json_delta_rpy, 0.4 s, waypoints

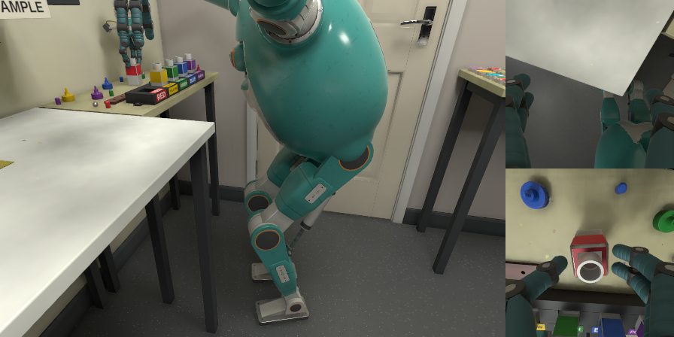R 542 -344 883, 0 -1 -100, -16 -99 1, 51, tips 0 -34 146, 12 33 147, -12 33 147. L 358 240 1015, 0 0 -100, 0 -100 0, 126, tips 0 75 145, 12 -74 147, -12 -74 147. Base. Camera 210 879 1056, -9 -88 -46, -100 10 1

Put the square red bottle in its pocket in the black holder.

{"right": {"position": {"x": 0.0, "y": 0.0, "z": -13.0}, "grip": 0.27, "thumb": {"thumb_x": 0.0, "thumb_y": 8.6, "thumb_z": 0.1}, "index": {"index_x": 0.0, "index_y": -8.9, "index_z": 0.1}, "middle": {"middle_x": 0.0, "middle_y": -9.5, "middle_z": 0.0}}, "left": {"position": {"x": -0.1, "y": 0.1, "z": 0.1}}, "base": {"forward": 0.0, "left": -0.1, "turn_left": 0.0}}
